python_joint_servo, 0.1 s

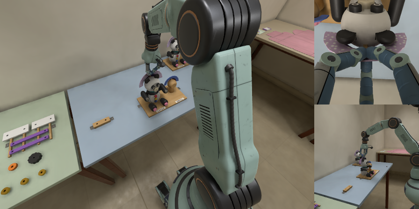R joints 11 22 83 4 61 -77, 546 -92 239, 12 1 -99, 42 91 6, 0, tips 0 -7 146, 5 3 146, -9 5 146. Torso joints 273. Base. Head -31 52. Camera 37 171 675, 53 -32 -79, -51 -86 0
arm.servo_j([0.185, 0.377, 1.446, 0.068, 1.068, -1.344])
arm.gripper.move(0.000)
arm.move_thumb(0.000, -0.007, 0.146)
arm.move_index(0.005, 0.003, 0.146)
arm.move_middle(-0.009, 0.005, 0.146)
torso.move(0.273)
base.move(0.000, 0.000, 0.000)
head.move(-0.540, 0.908)

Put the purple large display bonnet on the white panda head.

arm.servo_j([0.184, 0.382, 1.454, 0.069, 1.055, -1.345])
arm.move_thumb(0.000, 0.000, 0.141)
arm.move_index(-0.007, -0.004, 0.137)
arm.move_middle(0.005, -0.003, 0.137)
head.move(-0.539, 0.908)
